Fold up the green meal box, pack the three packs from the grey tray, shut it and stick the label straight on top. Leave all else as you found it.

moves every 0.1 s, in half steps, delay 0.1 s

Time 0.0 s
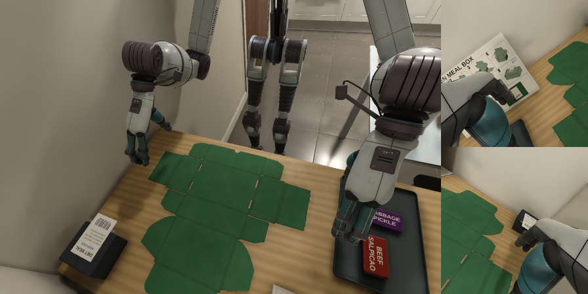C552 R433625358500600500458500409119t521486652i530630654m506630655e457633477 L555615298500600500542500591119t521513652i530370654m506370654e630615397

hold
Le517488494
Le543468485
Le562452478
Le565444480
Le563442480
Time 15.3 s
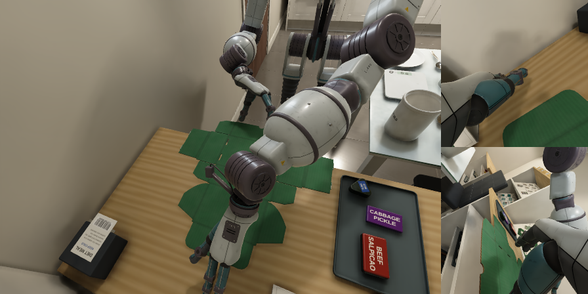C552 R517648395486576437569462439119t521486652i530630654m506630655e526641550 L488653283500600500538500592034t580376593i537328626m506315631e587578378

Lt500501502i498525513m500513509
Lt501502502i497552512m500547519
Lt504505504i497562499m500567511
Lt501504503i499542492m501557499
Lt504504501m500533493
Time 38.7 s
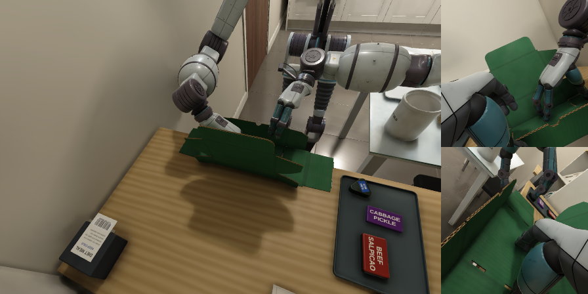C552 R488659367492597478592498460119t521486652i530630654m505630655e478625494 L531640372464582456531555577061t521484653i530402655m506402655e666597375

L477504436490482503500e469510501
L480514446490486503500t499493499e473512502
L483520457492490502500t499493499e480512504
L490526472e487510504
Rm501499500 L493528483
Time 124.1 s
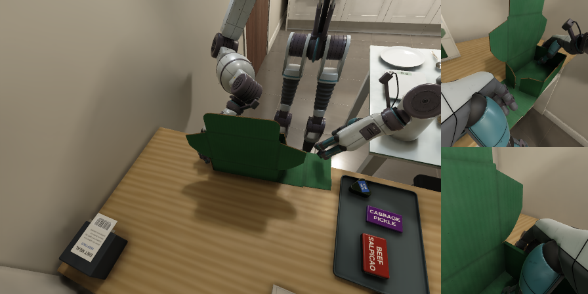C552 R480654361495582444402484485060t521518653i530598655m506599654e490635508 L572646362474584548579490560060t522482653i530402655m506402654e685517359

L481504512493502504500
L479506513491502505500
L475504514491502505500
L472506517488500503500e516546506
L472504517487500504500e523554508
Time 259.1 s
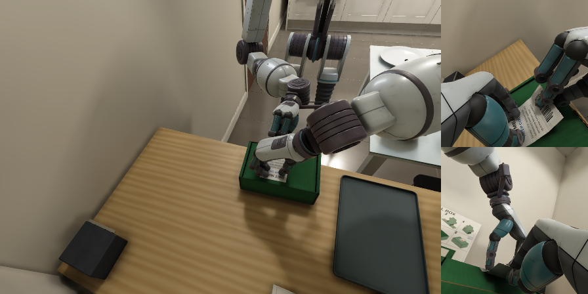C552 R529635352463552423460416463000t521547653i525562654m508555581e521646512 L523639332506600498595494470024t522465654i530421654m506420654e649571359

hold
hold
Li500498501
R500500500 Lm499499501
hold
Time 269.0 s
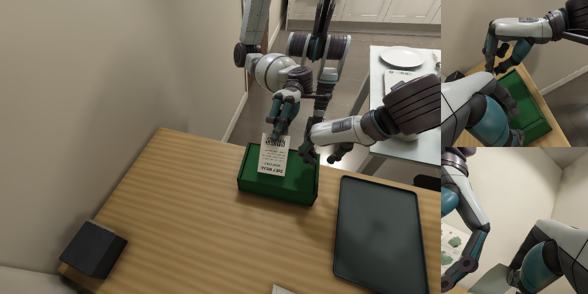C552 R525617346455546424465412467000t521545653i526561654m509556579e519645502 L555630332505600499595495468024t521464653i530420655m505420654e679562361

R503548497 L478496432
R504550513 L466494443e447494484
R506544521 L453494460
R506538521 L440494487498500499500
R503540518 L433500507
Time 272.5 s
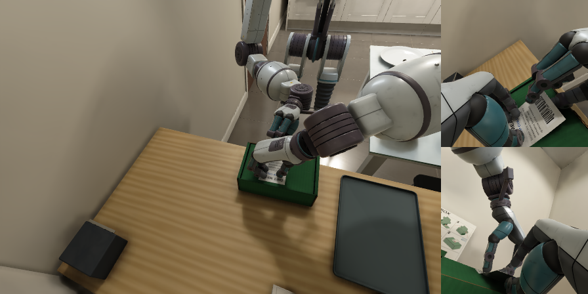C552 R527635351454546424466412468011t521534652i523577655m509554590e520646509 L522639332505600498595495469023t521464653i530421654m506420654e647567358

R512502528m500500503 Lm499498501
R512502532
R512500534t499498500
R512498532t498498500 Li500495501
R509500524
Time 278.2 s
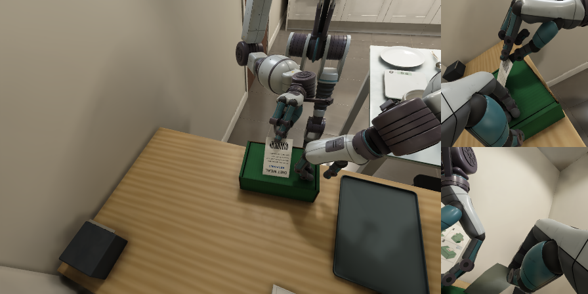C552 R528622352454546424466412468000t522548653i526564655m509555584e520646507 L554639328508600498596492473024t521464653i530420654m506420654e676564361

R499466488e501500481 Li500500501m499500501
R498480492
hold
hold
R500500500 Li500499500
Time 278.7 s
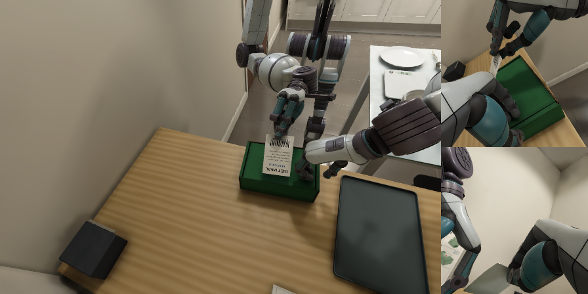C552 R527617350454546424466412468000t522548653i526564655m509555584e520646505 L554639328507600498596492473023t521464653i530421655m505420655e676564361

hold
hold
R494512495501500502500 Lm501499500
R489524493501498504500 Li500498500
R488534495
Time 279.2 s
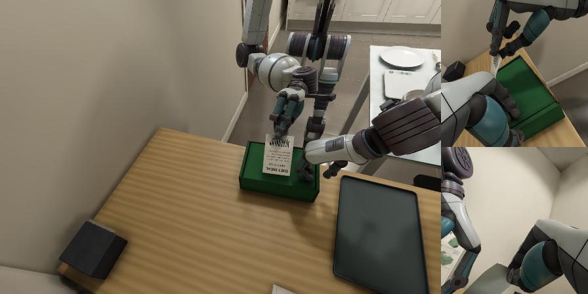C552 R527618350454546424467412467000t522548653i526564655m509555584e520646505 L554639328507600498596492473024t521464653i530420655m506420654e676564361

R492536502501498502500 L500500500
R499538511 L501484502
R505538517 L496466501
R508536519 L471462502501500502500i501500500
R506536519e496498520 L445476506501500504500i500501500
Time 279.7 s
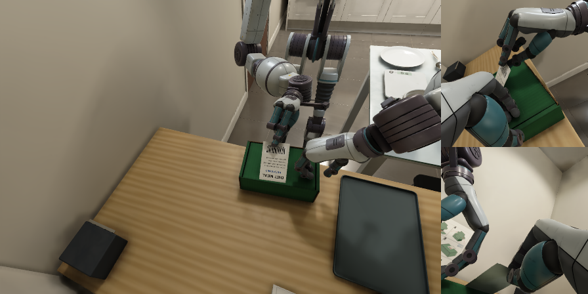C552 R526627351454545423468411467000t522548653i526564655m509555584e519646510 L554634328507600498596492473025t521464653i530419655m506419654e675563360

R503538516e494498516 L424494510501500504500m499500500
R500532513 L415498509502498506500
R500520506 L413500509502498506500e433506491
L418502512502500506500e435506492
L430506517499500504500
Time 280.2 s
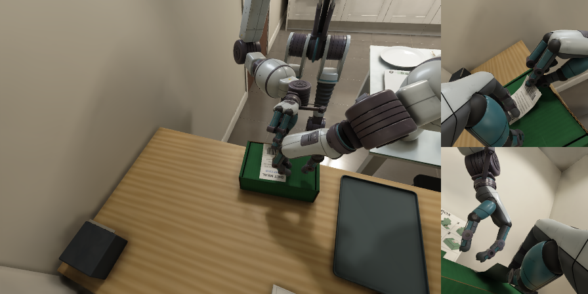C552 R527634354454545423468411467000t522548653i526564655m509555584e518645513 L534633331504600500596496474024t521464653i530420655m505419654e659564358

L446518522
L464526521
L477524515
L492526507
L497524503
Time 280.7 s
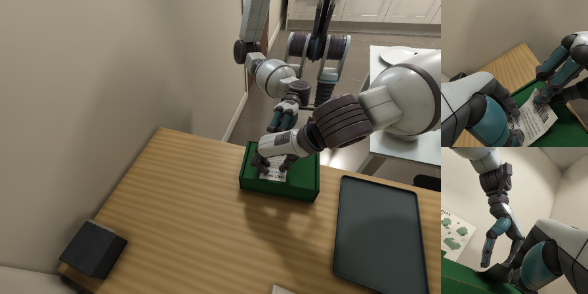C552 R527634354454545424468411467000t522548653i526564655m509555584e518645513 L523637335502600499596498474024t521464653i530420655m505419654e652568358

L500516500
hold
L502510499500500500500
Rt502506498m500500501 Li500498501
Ri500497499 L504510499i500497501
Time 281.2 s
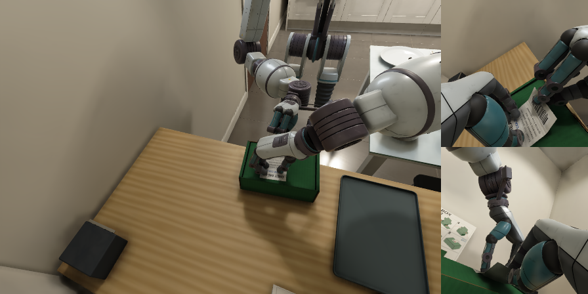C552 R527634354454545424468411467000t522547653i526564655m509555584e518645513 L523639335501600500596499474023t521464653i530422654m505419654e652569359

Rt501503499i500498499
Rt499500500i501500500m500500499 L502514499i500496501
Rt500499500i500501500m500500499 L502516499
Ri500503501 L501518498i501496501
Ri499504501 Li501495501
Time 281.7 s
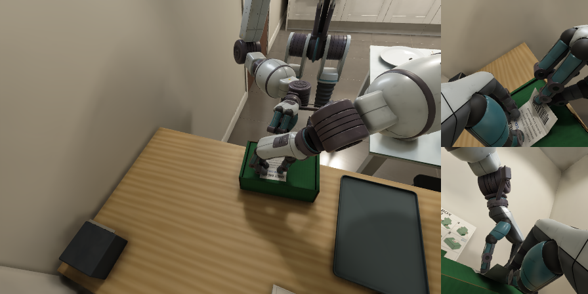C552 R527634354454545424468411467000t521544654i526562654m509555584e518645513 L523639335501600500596499474023t521464653i530422654m505419654e652569359

Rt500501499i499505501 L501520498
Rt501497499i499507500m500500501 Li500495502m501500500
Rt500493499i498511500m500500504 Li500494502
Rt500493499i498514501m500499506 L504518499
Rt501495499i499509500m500500506 Li499493502
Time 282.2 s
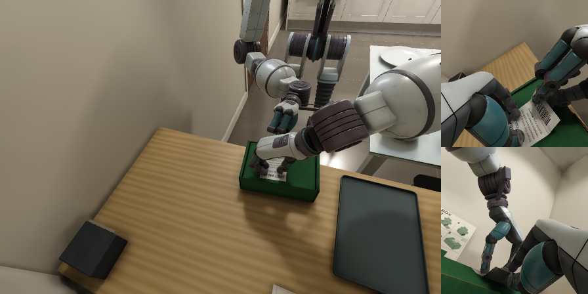C552 R527634355454545424468411467005t521537654i525570655m509555586e518645513 L523639335501600500596499473023t521464653i530422654m506420654e652569359

Rm500500503
Rm500500503 Lt500501501i499493502m500500501
Rt502502499
Rt502504499 Li499492502
Lm499499501
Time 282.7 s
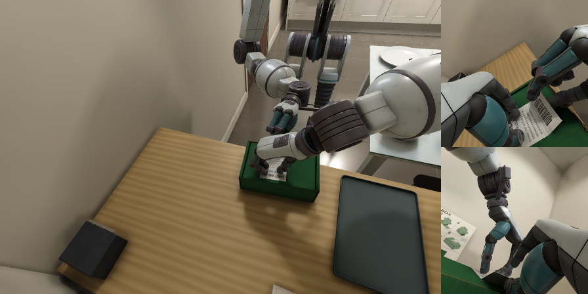C552 R527634354454545424468411467012t521532653i524577655m509554592e518645513 L523639335501600500596499473022t521463653i530421655m506420654e652569359

Rt502505499 Lt500502500i500493501
R502498501t501505500
R504498505t501505500 Li500493501
R503498512t501505500
R504498513t501505499 Lt500502500
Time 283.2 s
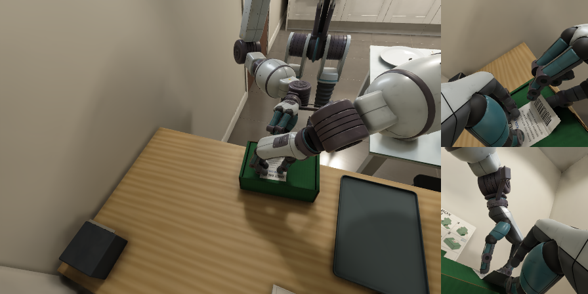C552 R527634355454545424468411467010t522535653i524577655m509554593e518645513 L523639335501600499596499473023t521464653i529420654m506420654e652569359

R505496515t500506499 Lm500498501
R508494519
R509494522t499507498 Li501493501
R509492522t499508498 Li501494501
R505496517t499501500 Li501495501
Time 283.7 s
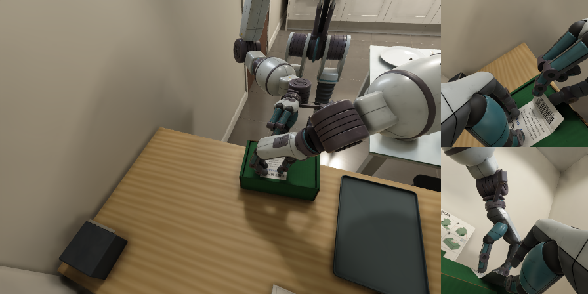C552 R528633359454545423468411467005t522540653i524577655m509554593e518645517 L523639335501600500596499473025t522465653i530418655m506420654e652569359

Rt499498501 Lt499500500i500498500m500499500
Rt500498501 Lt500496500i500503500m500501500
Lt500493499i500505499m500502500
Rt500501500 Lt500492498i500506499
Rt500499500i500501500 Lt500494499
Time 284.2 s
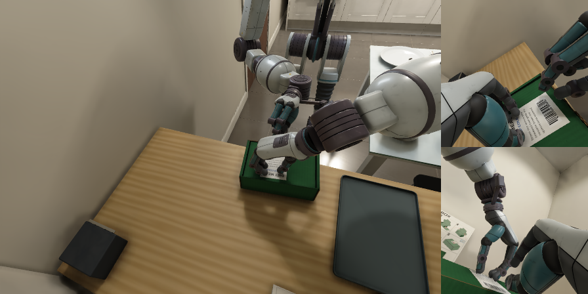C552 R529633361454545424468411467006t522539653i524577655m509554593e518645518 L523639335501600499596499474022t522462653i530419654m506421654e652569359

R499494511t500496500i499504500 L504516499499500496500t500499500i500503500m500499500
R499484525t500493500i499507500 L506512500498500494500t499506502i500499501m500496501
R489472539500496500500 L504508501498500492500t499508501
R482472530 L504508501498500492500t500505501m500497501
R484486517500496500500 Lt500502500
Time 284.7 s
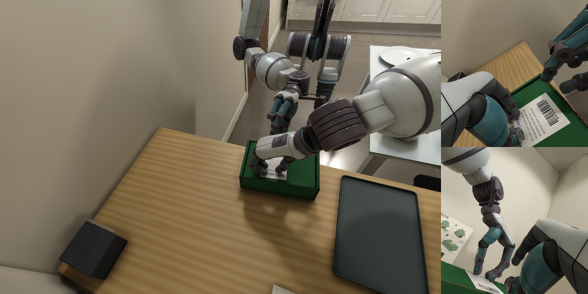C552 R528629366455545423469411466015t522533653i523583655m509554593e515644524 L523639335503600499596497474024t521464653i530419655m506420654e651568358

Li500501500m500500501
L504510501
hold
R500500500 L501500498500500500500
Lm500499500
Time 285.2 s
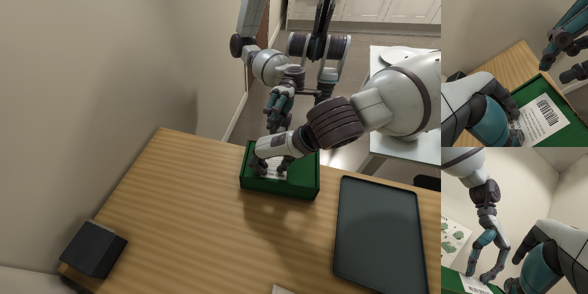C552 R526628367456545422469411466016t522533653i523584655m509554593e514643525 L523639335504600498596496474024t521464653i530419655m506420655e651568358

L499502498
L500502500m500500499
hold
R497500503 L502504501
R491492511500498500500 L503506503501500496500
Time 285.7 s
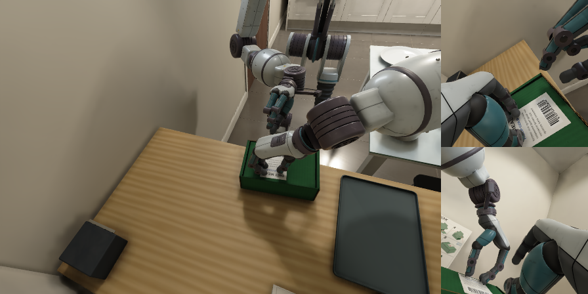C552 R526627368456545422469411466016t522533653i523584655m509554593e514643525 L523638335504600498596496474024t521464653i530420655m506419654e651568358

R478478523502494499500 L503508503
R455462538502488499500
R443454546500484500500 L502506508
R444458544500486500500e411454551 L506508521
R461468530500490500500 L510508533
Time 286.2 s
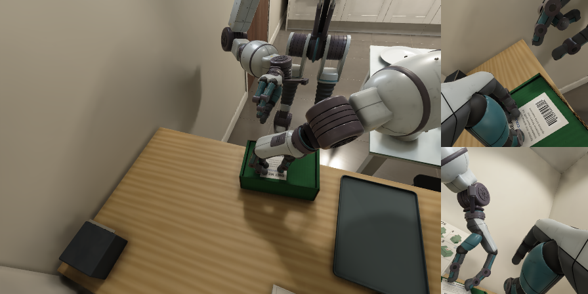C552 R516619376464546419472412463016t522533653i523584655m509554593e499636536 L523639337505600498596495474024t521464653i530421654m506420654e651568358

R483484513 L513506538
L514506540i500498500
L512506540
L511506538m500500501
L510504541e515496500
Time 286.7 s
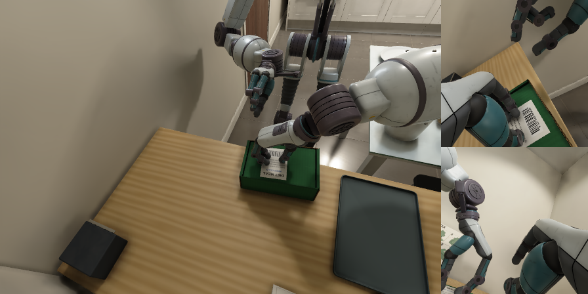C552 R514617378465546418473412462016t522533653i523584655m509554593e494634538 L526639346505600498596494474024t521464653i530420654m506420654e656569359

L510504541
L509504539
L512504532504500505500
L511504522506500515500
L507504504506500519500m500498500
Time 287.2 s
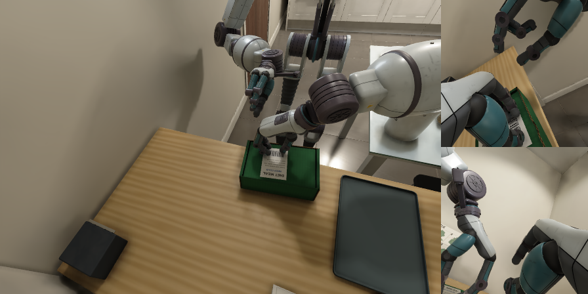C552 R514617378465546418473412462016t522533653i523584655m509554593e494634538 L528639354501600499597499474024t521464653i530419654m506420655e662570360

R500500500 L499502482
L492502465m500499500
L485502456m500501500
L485504456m500501500
L487504456
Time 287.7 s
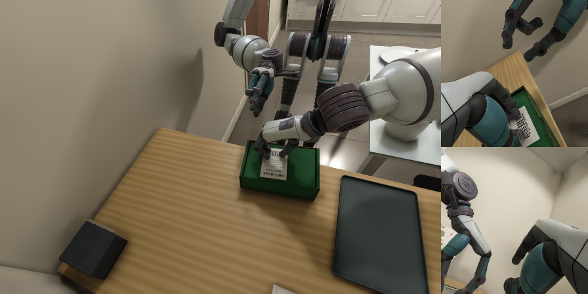C552 R514617378465546418473412462016t522533653i523584655m509554593e494634538 L526639347496600501596504474024t523464653i530419654m506420655e661572360

L489504455t498501500e478496496
L489504455
L489504455t497502501
L488504458t497502501
L490504465
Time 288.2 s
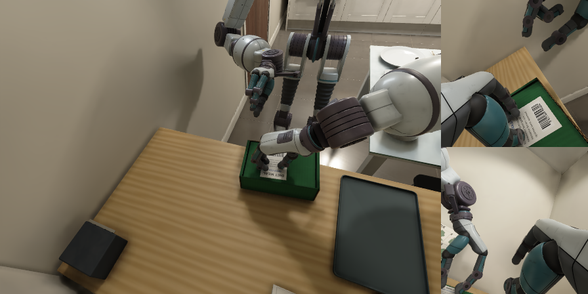C552 R514617378465546418473412462016t522533653i523584655m509554593e495634538 L524639336496600501596504474023t523463653i530419654m506420655e655571360

L496506478t496502500
L499506490t496502500
hold
Lt495503500
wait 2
R499500498
hold
R499498498 Lt497503501
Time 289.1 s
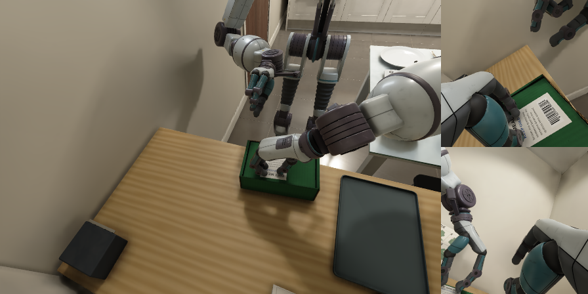C552 R514617378465546418473412462016t522533653i523584655m509554593e494634538 L523639334496600501596504474024t521464653i530419654m506420655e654571359

hold
R499500498
hold
Rt500499500 L501504498t498505500i500499500m500499500
Rt500495500i499504500 L501488498t498509500i500496500m500495500
Rt500492500i499508500 L503470497t498514500i500492500m500492500
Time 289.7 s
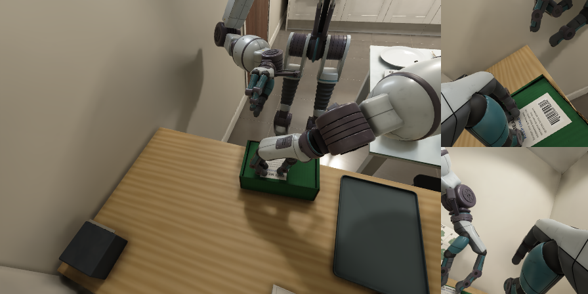C552 R514617378465546418473412462017t521532653i523584655m509554593e495634538 L523638334496600501596504474028t520467653i530418654m506418655e654571359

Rt500491500i499509500 L520450498500500500500t500513500i500490500m500490500e523470493
L542444502499500498500t502507500i500491500m500491500e542464494
L568446503499500496500t502502500e563462496
L585452504500500494500t502499500
L594450501500500492500
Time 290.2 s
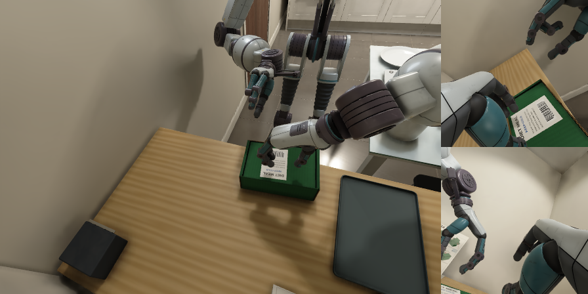C552 R514617378465546418473412462030t521523653i522593655m509554593e494634538 L535625334498600500597501474051t521478653i530407654m506407655e666563358

L597448503500500492500
L595450503500500492500
L591452504500500492500e573462514
L576460505e560464512
L559468501500500494500e545472510
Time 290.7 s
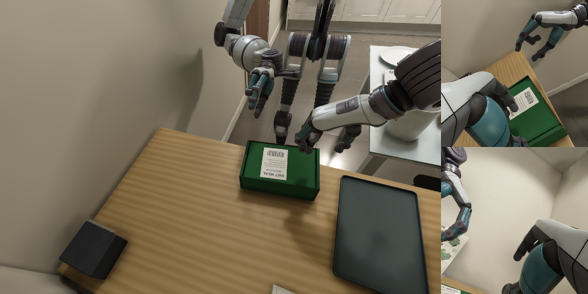C552 R514616378465546418473411462030t521523653i522593655m509554593e494634538 L557613335504600498597496474050t521477653i530407654m506406655e685554361

L534486501
hold
L500500500
hold
hold
